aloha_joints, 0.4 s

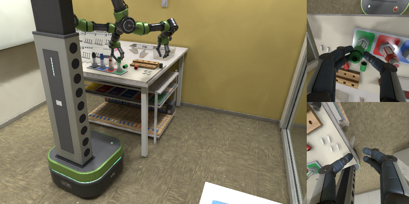R joints 33 12 79 38 -103 76, 483 -405 937, 0 0 -100, -25 -97 0, 24, tips 0 -21 145, 12 20 147, -12 20 147. L joints -42 10 74 -18 -102 -46, 403 -62 879, 1 -25 -97, -5 97 -25, 22, tips 0 20 145, 12 -19 147, -12 -19 147. Torso joints 807. Base. Camera -1124 -1146 1437, 80 40 -45, 46 -89 2
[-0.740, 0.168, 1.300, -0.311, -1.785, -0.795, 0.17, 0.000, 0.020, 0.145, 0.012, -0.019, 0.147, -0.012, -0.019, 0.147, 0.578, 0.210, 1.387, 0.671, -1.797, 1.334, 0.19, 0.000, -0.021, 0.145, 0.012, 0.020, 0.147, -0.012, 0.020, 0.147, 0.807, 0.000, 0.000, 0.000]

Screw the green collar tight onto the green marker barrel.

[-0.753, 0.141, 1.332, -0.452, -1.401, -1.689, 0.06, 0.000, 0.010, 0.141, 0.012, -0.009, 0.143, -0.012, -0.010, 0.144, 0.578, 0.210, 1.387, 0.671, -1.797, 1.334, 0.19, 0.000, -0.021, 0.145, 0.012, 0.020, 0.146, -0.012, 0.020, 0.147, 0.807, 0.000, 0.000, 0.000]
